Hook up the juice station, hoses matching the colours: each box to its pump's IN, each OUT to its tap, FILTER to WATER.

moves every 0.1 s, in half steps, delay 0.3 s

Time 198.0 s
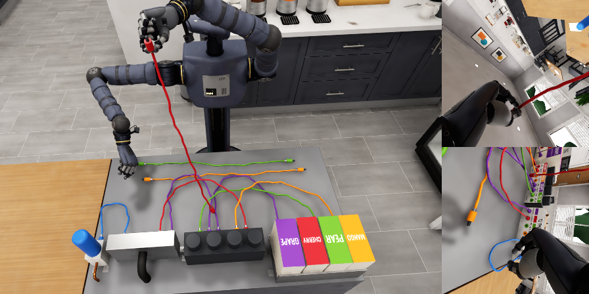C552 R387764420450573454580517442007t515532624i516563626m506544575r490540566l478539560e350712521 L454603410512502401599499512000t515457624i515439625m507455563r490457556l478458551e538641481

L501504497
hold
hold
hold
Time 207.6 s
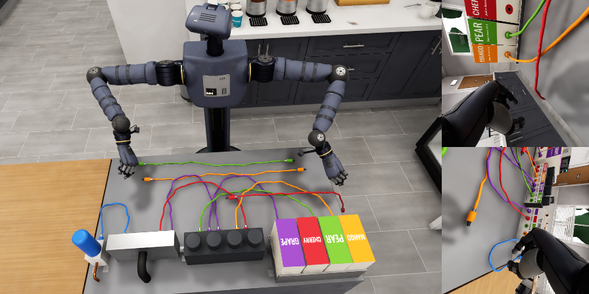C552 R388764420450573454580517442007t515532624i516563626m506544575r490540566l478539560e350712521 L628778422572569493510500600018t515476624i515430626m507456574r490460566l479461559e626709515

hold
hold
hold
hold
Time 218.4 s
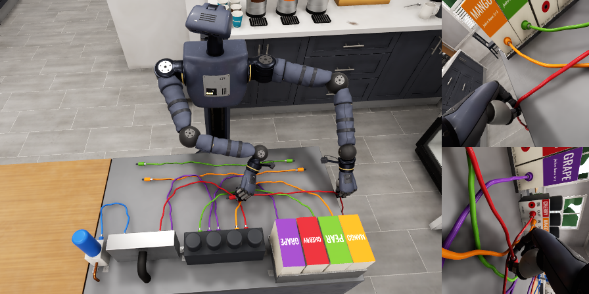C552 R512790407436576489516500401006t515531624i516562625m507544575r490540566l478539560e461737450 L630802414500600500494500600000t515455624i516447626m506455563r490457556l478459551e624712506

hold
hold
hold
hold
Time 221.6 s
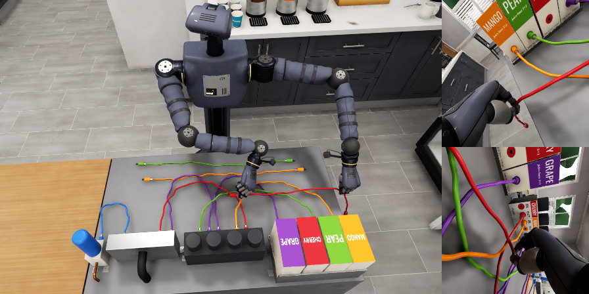C552 R513783407438576483516492402000t515545622i515563625m507545563r490542556l478541551e460735449 L630792415500600500494500600000t513451622i516444626m506455563r490457556l478459551e625709510

hold
hold
hold
hold
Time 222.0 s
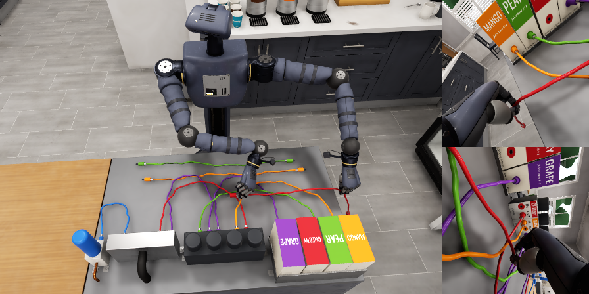C552 R513783407438576483516492402000t515545622i515563625m507545563r490542556l478541551e460735449 L630792415500600500494500600000t513451622i516444626m506455563r490457556l478459551e625709510

hold
hold
hold
hold
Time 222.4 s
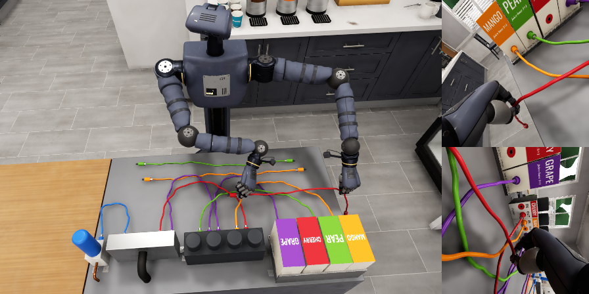C552 R513783407438576483516492402000t515545622i515563625m507545563r489542556l478541551e460735449 L630792415500600500494500600000t513451622i516444626m506455563r490457556l478459551e625709510

hold
hold
hold
hold
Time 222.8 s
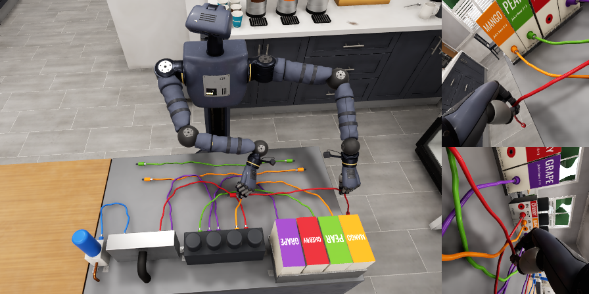C552 R513783407438576483516492402000t515545622i515563625m507545563r490542556l478541551e460735449 L630792415500600500494500600000t513451622i516444626m506455563r490457556l478459551e625709510

hold
hold
hold
hold
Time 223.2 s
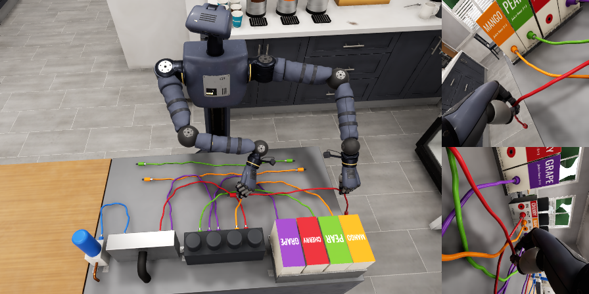C552 R513783407438576483516492402000t515545622i515563625m507545563r490542556l478541551e460735449 L630792415500600500494500600000t513451622i516444626m506455563r490457556l478459551e625709510

hold
hold
hold
hold
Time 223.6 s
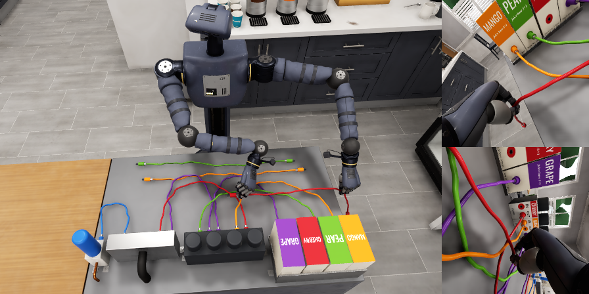C552 R513783407438576483516492402000t515545622i515563625m507545563r490542556l478541551e460735449 L630792415500600500494500600000t513450622i516444626m506455563r490457556l478459551e625709510

hold
hold
R500498500504500500500t508540470i512449465r500501500 L498496501t510458468i512551461
R500494500510500502500t507539473i511450468 L498492501t510460470i512549464
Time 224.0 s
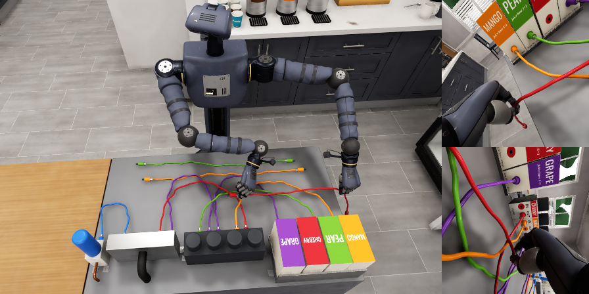C552 R513783407438576483516492402000t515545622i515563625m507545563r489542556l478541551e460735449 L630792415500600500494500600000t513450622i516444626m506455563r490457556l478459551e625709510

R500486500512500501500t507537474i511452470 L500478500t509461472i511548466
R502476499510500502500t507536475i511453471 L498462501t509462474i511547468
R501462502t506536476i510453472 L496440502t508463475i510547469
R502450504502498499500t506535477i510454473 L495422503499500498500i510546469
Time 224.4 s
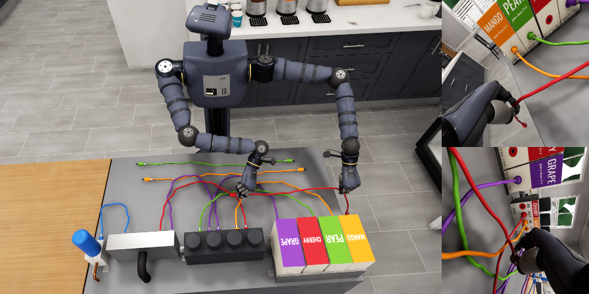C552 R513782407437576487516496401000t515545622i515563625m507545563r490543556l478541551e460734449 L630791415500600500494500600000t513451622i516444626m506455563r490457556l478459551e625709511

R502448504 L493412503t508464476i510546470
R502450504500498500500 L491412504500500496500
R500454504501498502500t506534478i510455474e498470492 L491412504502500495500
R500456504499498503500e498458490 L491412504502500495500
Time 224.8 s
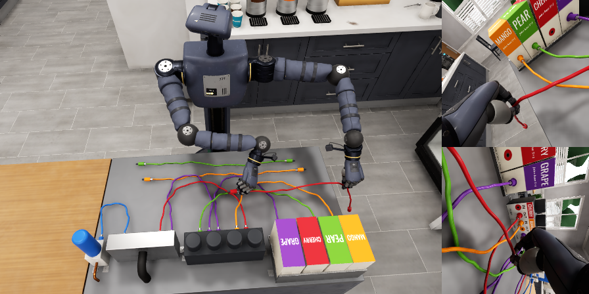C552 R513774407437577489517500401000t515545622i515562625m507545563r490543556l478541551e460731448 L630778415501600500494500600000t513451622i516444626m506455563r490457556l478459551e626708515

R500460504499498503500e496456491 L488412503502500495500
R498460505501498502500e497464493 L488414503501500493500i510545471
R496460506501496502500e495472494 L487414506501500493500
R496460506e490466493 L487414506499500494500
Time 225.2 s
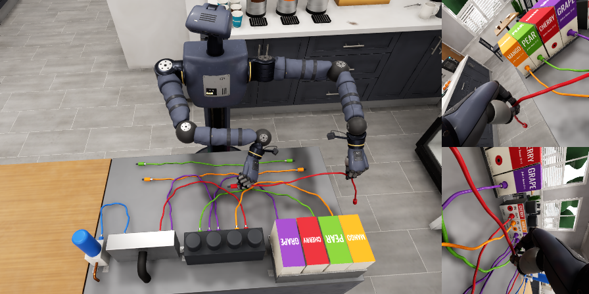C552 R514764408436576487519500402000t515545622i515562625m507545563r490543556l478541551e460724446 L628759416504600500494500600000t513451622i516444626m506455563r490457556l478459551e627706519

R492460506500498500500e488460492 L482414508499500494500t508465477
R484462508501498502500e483466492 L476416511502500495500
R471464509499496503500e471468489 L465422514502500495500
R459468510e459464488 L452432520501500493500e497486495
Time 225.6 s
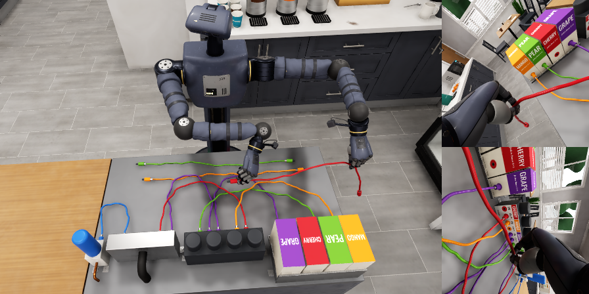C552 R513756409436575486521500402000t515545622i515562625m507545563r490543556l478541551e459717444 L625740417509600500494500600000t513451622i516444626m506455563r490457556l478459551e627704520

R443474515e446456488 L438448529e499484503
R435480521500500500500e438452489 L429462533500500496500
R429492524e432462492 L425484539500500496500
R429498524e434468495 L425498539
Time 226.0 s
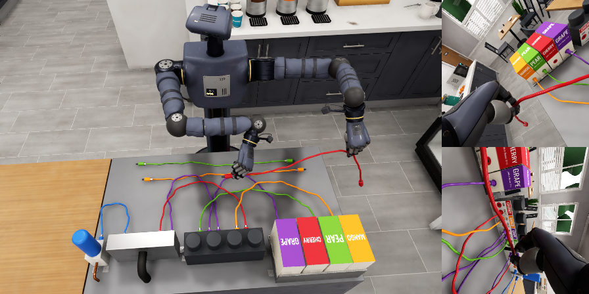C552 R506749411435574484523499403000t515545622i515562625m507545563r490543556l478541551e453709442 L617725420514599501493500600000t513451622i516444626m506455563r490457556l478459551e627701519

R437504520501500502500e442472498 L434510535501500497500
R446506516e454472501 L445516530
R461506511e466476503 L461516520
R475506507e479480503 L475514514
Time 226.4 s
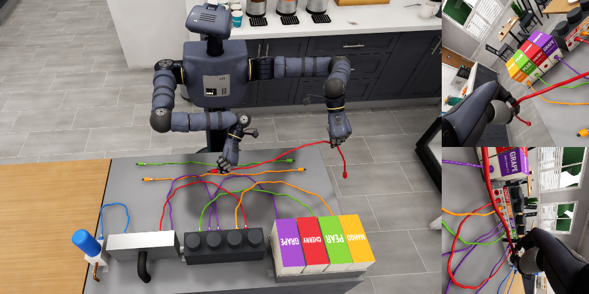C552 R491747416435574484524499403000t515545622i515562625m507545563r490543556l478541551e439700440 L602722428517599501493501600000t513451622i516444626m506455563r490457556l478459551e627700520

R489504505 L488508508
L496502502
R500500500
hold
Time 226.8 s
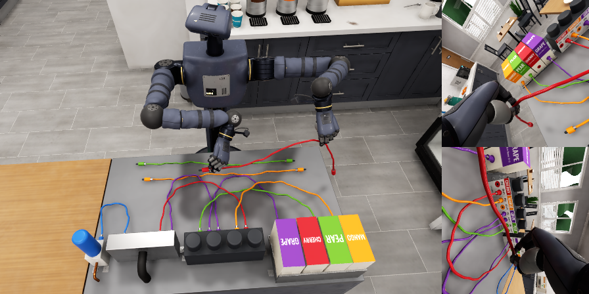C552 R483749418435574484524500403000t515545622i515562625m507545563r490543556l478541551e431695441 L594725432518598501493500600000t513451622i516444626m506455563r490457556l478459551e627701521

hold
hold
hold
hold
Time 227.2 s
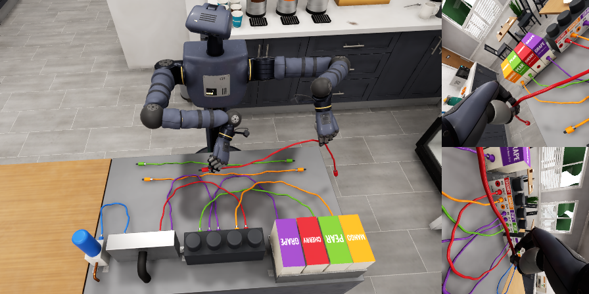C552 R483749418435574484524500403000t515545622i515562625m507545563r490543556l478541551e431695441 L594725432517598501493500600000t513451622i516444626m506455563r490457556l478459551e627701521

hold
hold
hold
hold
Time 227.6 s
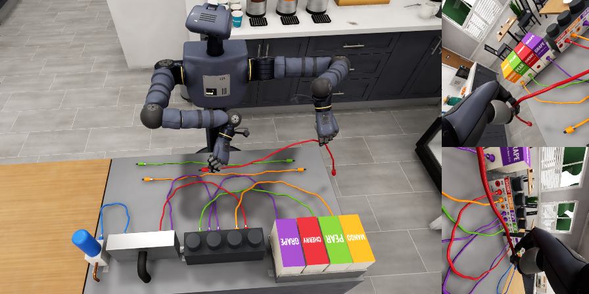C552 R483749418435574484524500403000t515545622i515562625m507545563r490543556l478541551e431695441 L594725432517598501493500600000t513451622i516444626m506455563r490457556l478459551e627701521

hold
hold
hold
hold
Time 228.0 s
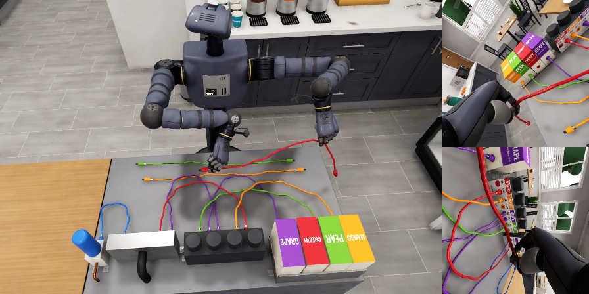C552 R483749418435574484524500403000t515545622i515562625m507545563r490543556l478541551e431695441 L594725432517598501493500600000t513451622i516444626m506455563r490457556l478459551e627701521

hold
R490504502e489494501 L490506502
R479508503e481488502 L478514506
R466512503500502500500e476480505 L467524509
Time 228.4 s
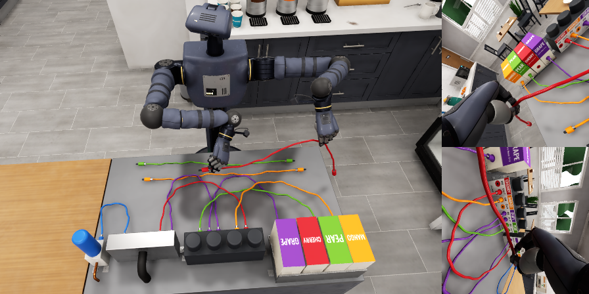C552 R483749418435574484524500403000t515545622i515562625m507545563r490543556l478541551e431695441 L594725432517598501493500600000t513451622i516444626m506455563r490457556l478459551e627701521

R458516504e475472507 L458534509
R451524503500504500500e474466510 L449546508501500497500
R444528504501504502500e467476509 L443554506500500496500
R442530503499504503500e463494506 L443560504500500496500
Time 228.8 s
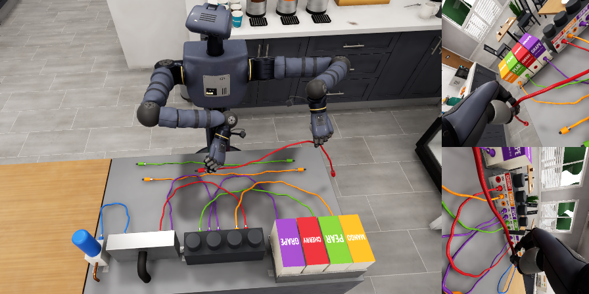C552 R478751419435574484523500403000t515545622i515562625m507545563r490543556l478541551e428693441 L589729434517598501493500600000t513451622i516444626m506455563r490457556l478459551e627701520

R442532503 L443560500500500496500
R441532501501504502500 L444560497500500496500
R439530502501504502500 L443560496500500496500
R439530502 L443560496500500496500
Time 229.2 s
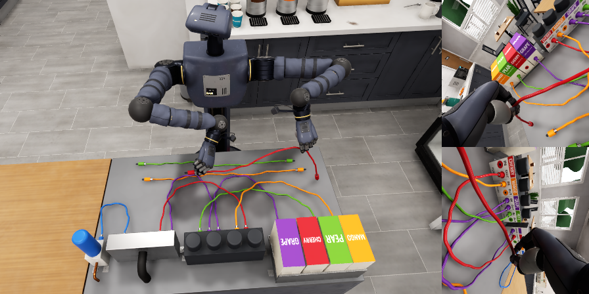C552 R467757420433573486521500402000t515545622i515562625m507545563r490543556l478541551e421688443 L578741435520598501493500600000t513451622i516444626m506455563r490457556l478459551e626699515

R441530501499502503500 L444560493500500496500e469490424
R443528500499504503500 L444562493500500496500
R443530500e458508513 L446562492500500496500
R444532502501502502500e460510514 L447562491500500496500
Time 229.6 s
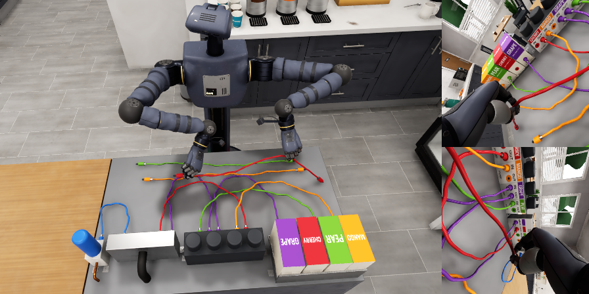C552 R454763420432573487519500402000t515545622i515562625m507545563r490543556l478541551e411692444 L566754434524597502493500600000t513451622i516444626m506455563r490457556l478459551e622698502

R448532502499502503500e464510512 L449564490499500494500
R453532502e470514512 L453568493501502493500
R456532500500502500500 L458570495501502493500
R465528501 L469564495499500494500
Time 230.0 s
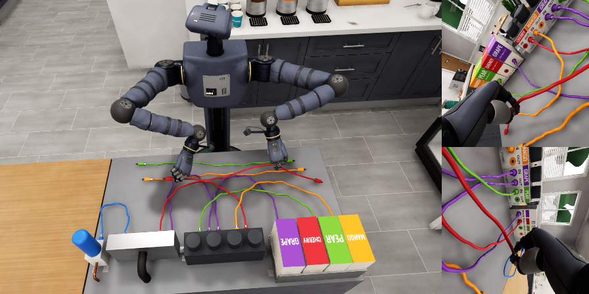C552 R441770420431571489517500401000t515545622i515562625m507545563r490543556l478541551e402694447 L554767432527596502493500600000t513451622i516444626m506455563r490457556l478459551e614698485

R476524500 L479556497500500496500
R487516500499500503500 L487540500500500496500
R493510499 L492528502e484512483
R498504501500500500500 L497514499e491502491
